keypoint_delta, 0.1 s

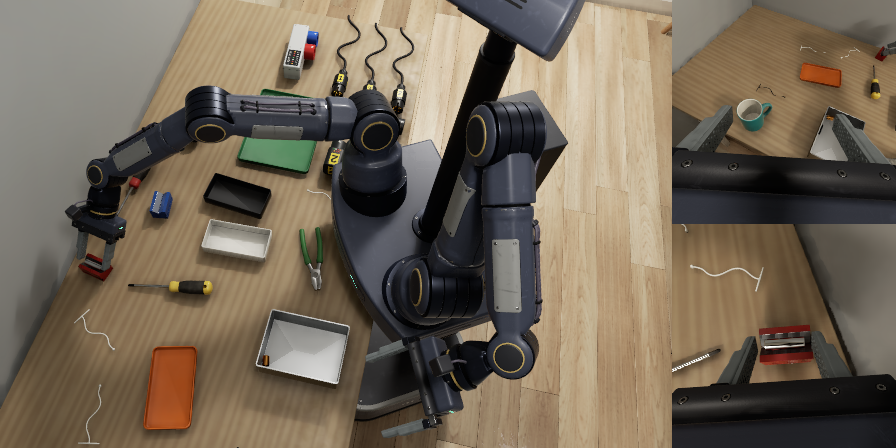R -533 1240 573, -27 74 -61, -92 0 40, 59. L 108 931 199, -80 58 -16, -19 1 98, 110. Base. Camera 1290, 3 88 48, 100 -4 0

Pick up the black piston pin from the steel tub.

R505477508499500500499500500 L500500500500500500500500500 B500500500
